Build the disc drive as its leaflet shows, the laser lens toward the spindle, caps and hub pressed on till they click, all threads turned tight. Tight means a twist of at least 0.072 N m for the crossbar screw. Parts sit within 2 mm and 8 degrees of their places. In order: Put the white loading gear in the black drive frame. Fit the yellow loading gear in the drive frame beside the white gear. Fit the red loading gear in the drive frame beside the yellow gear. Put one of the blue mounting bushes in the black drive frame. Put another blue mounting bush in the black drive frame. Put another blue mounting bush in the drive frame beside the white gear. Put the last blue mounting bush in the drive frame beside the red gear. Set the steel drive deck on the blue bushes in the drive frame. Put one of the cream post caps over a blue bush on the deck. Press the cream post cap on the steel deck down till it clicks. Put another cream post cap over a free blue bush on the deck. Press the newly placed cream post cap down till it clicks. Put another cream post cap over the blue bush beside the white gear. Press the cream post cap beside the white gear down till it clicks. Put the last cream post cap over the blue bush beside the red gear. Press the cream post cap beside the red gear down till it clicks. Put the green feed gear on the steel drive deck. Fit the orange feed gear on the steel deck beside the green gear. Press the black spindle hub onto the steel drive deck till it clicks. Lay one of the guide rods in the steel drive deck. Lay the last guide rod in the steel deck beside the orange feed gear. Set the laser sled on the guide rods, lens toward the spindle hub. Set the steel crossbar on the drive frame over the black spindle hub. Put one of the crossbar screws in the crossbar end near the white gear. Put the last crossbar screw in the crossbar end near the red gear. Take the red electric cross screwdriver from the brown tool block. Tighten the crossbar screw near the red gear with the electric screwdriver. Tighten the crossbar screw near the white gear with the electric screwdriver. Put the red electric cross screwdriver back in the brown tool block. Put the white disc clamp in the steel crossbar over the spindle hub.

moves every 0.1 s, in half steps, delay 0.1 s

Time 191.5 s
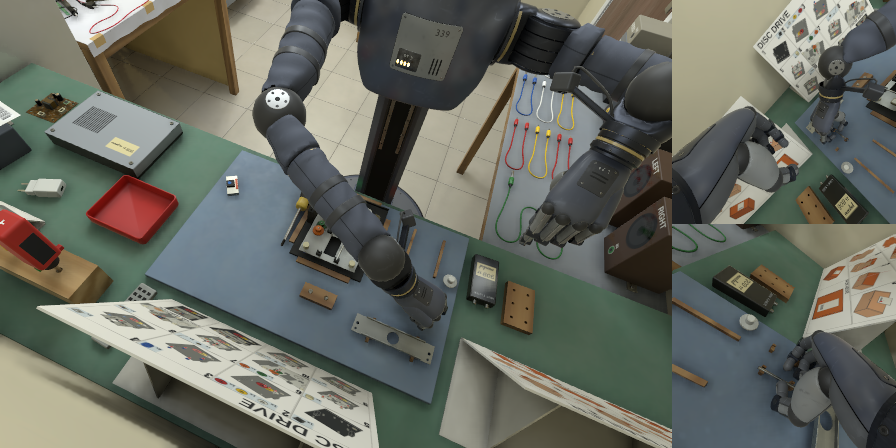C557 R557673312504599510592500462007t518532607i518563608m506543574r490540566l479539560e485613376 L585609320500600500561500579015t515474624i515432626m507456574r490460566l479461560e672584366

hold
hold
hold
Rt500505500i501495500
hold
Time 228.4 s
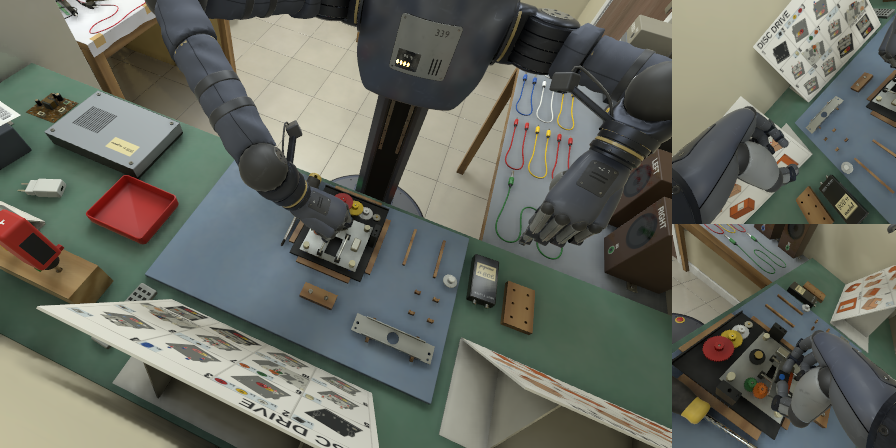C557 R512656346503599516596501473006t517532607i518560608m506545563r490542556l478542551e444577401 L585609320500600500561500579015t515474624i515432626m507456574r490460566l479461560e672585366

R511538494498508500500
R502522500
hold
hold
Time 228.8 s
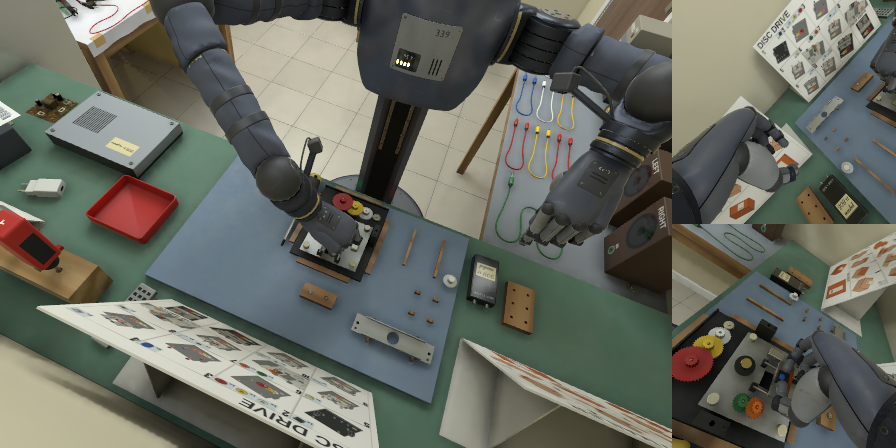C557 R516663343505599515592501462006t517532607i518560608m506545563r490542556l478542551e447579398 L585609320500600500561500579015t515474624i515432626m507456574r490460566l479461560e672585366

R500502502
hold
R500506500504504501500
R500508500508506500500
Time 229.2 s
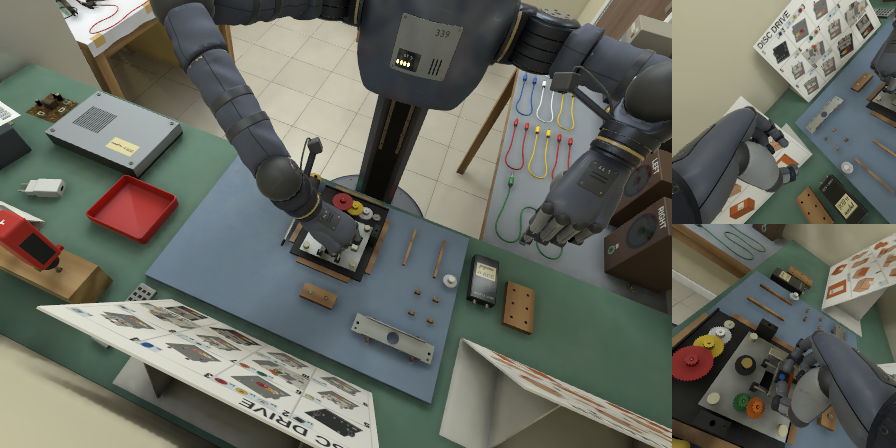C557 R516663343505599514593501462006t517532607i518560608m506545563r490542556l478542551e447579398 L585609320500600500561500579015t515474624i515432626m507456574r490460566l479461560e672585366

R500508500
R500508500
R500506500
R500506502
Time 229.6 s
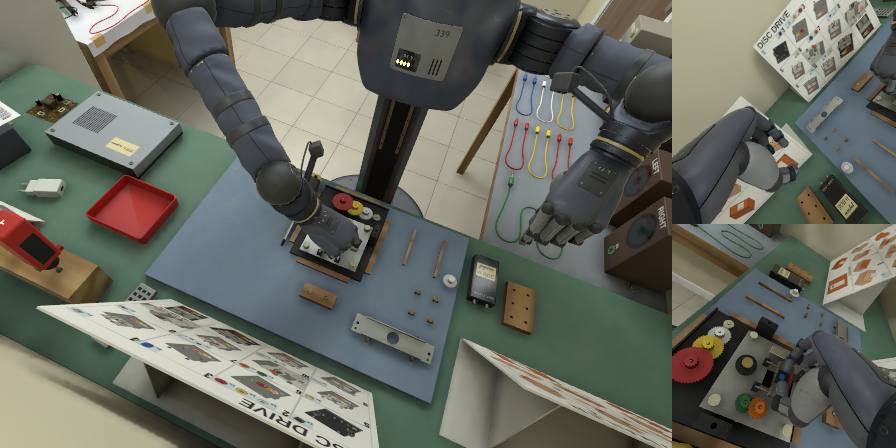C557 R516665343505598518591502460006t517532607i518560608m506545563r490542556l478542551e448580397 L585609320500600500561500579015t515474624i515432626m507456574r490460566l479461560e672585366

hold
R500500500
hold
hold
